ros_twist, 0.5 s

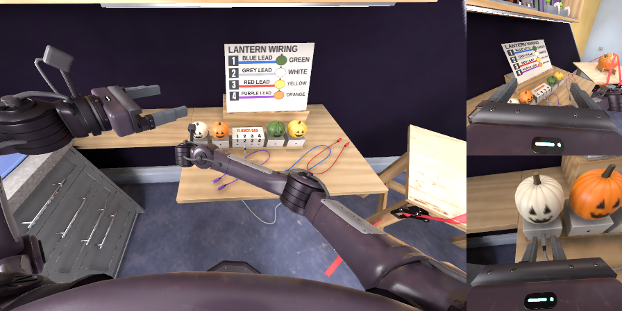R 614 180 50, 77 5 -64, 6 -100 0, 26. L 452 170 378, 71 -67 -19, -69 -72 -3, 110. Base. Camera 132 6 567, 65 2 -76, 4 -100 0

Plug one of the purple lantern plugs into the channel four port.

right_twist: {linear: {x: -0.068, y: -0.028, z: 0.060}, angular: {x: 0.01, y: 0.01, z: 0.20}}
right_gripper: {position: 0.030}
left_twist: {linear: {x: 0.000, y: 0.000, z: 0.000}, angular: {x: 0.00, y: 0.00, z: 0.00}}
left_gripper: {position: 0.110}
cmd_vel: {linear: {x: 0.000, y: 0.000}, angular: {z: 0.000}}
